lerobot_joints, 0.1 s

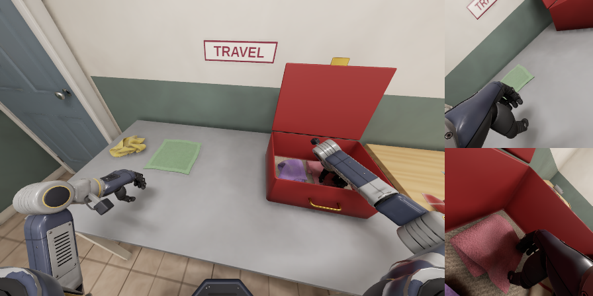R joints 57 70 -86 70 32 -92 99, 528 -492 834, 0 -2 -100, 7 -100 2, 49, tips 15 15 124, 21 79 126, 4 79 125, -12 80 121, -27 82 110. L joints 80 28 -48 122 54 -97 -21, 405 307 932, 13 -5 -99, -93 34 -14, 32, tips 15 -23 124, 21 -70 125, 4 -71 125, -13 -71 122, -28 -73 110. Torso joints 538. Base. Head 0 42. Camera 117 0 1406, 74 0 -67, 0 -100 0
{"right_j1.pos": 57.4, "right_j2.pos": 69.6, "right_j3.pos": -86.5, "right_j4.pos": 69.5, "right_j5.pos": 32.0, "right_j6.pos": -92.1, "right_j7.pos": 99.1, "right_grip.pos": 51, "right_thumb_x.pos": 15.0, "right_thumb_y.pos": 14.9, "right_thumb_z.pos": 124.4, "right_index_x.pos": 20.8, "right_index_y.pos": 79.2, "right_index_z.pos": 125.5, "right_middle_x.pos": 4.3, "right_middle_y.pos": 78.9, "right_middle_z.pos": 125.2, "right_ring_x.pos": -12.4, "right_ring_y.pos": 79.9, "right_ring_z.pos": 121.5, "right_little_x.pos": -27.2, "right_little_y.pos": 81.8, "right_little_z.pos": 109.5, "left_j1.pos": 80.3, "left_j2.pos": 28.3, "left_j3.pos": -47.8, "left_j4.pos": 122.2, "left_j5.pos": 53.6, "left_j6.pos": -96.6, "left_j7.pos": -20.8, "left_grip.pos": 34, "left_thumb_x.pos": 15.1, "left_thumb_y.pos": -23.2, "left_thumb_z.pos": 124.1, "left_index_x.pos": 20.9, "left_index_y.pos": -70.4, "left_index_z.pos": 125.2, "left_middle_x.pos": 4.2, "left_middle_y.pos": -70.7, "left_middle_z.pos": 125.3, "left_ring_x.pos": -12.6, "left_ring_y.pos": -70.7, "left_ring_z.pos": 122.0, "left_little_x.pos": -27.7, "left_little_y.pos": -72.7, "left_little_z.pos": 109.7, "t1.pos": 538.4, "forward.pos": 0.0, "left.pos": 0.0, "turn_left.pos": 0.0, "pan.pos": 0.0, "tilt.pos": 42.0}

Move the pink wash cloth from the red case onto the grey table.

{"right_j1.pos": 57.4, "right_j2.pos": 69.7, "right_j3.pos": -86.4, "right_j4.pos": 69.4, "right_j5.pos": 32.1, "right_j6.pos": -92.0, "right_j7.pos": 98.9, "right_grip.pos": 52, "right_thumb_x.pos": 15.3, "right_thumb_y.pos": 13.8, "right_thumb_z.pos": 124.3, "right_index_x.pos": 20.8, "right_index_y.pos": 79.3, "right_index_z.pos": 125.6, "right_middle_x.pos": 4.3, "right_middle_y.pos": 79.0, "right_middle_z.pos": 125.2, "right_ring_x.pos": -12.4, "right_ring_y.pos": 79.7, "right_ring_z.pos": 121.5, "right_little_x.pos": -27.1, "right_little_y.pos": 81.8, "right_little_z.pos": 109.5, "left_j1.pos": 80.3, "left_j2.pos": 28.3, "left_j3.pos": -47.8, "left_j4.pos": 122.2, "left_j5.pos": 53.6, "left_j6.pos": -96.6, "left_j7.pos": -20.8, "left_grip.pos": 34, "left_thumb_x.pos": 14.9, "left_thumb_y.pos": -23.1, "left_thumb_z.pos": 124.5, "left_index_x.pos": 20.9, "left_index_y.pos": -70.2, "left_index_z.pos": 125.2, "left_middle_x.pos": 4.0, "left_middle_y.pos": -71.2, "left_middle_z.pos": 125.0, "left_ring_x.pos": -13.1, "left_ring_y.pos": -70.2, "left_ring_z.pos": 122.0, "left_little_x.pos": -27.8, "left_little_y.pos": -72.4, "left_little_z.pos": 109.4, "t1.pos": 538.4, "forward.pos": 0.0, "left.pos": 0.2, "turn_left.pos": 0.0, "pan.pos": 0.1, "tilt.pos": 42.0}
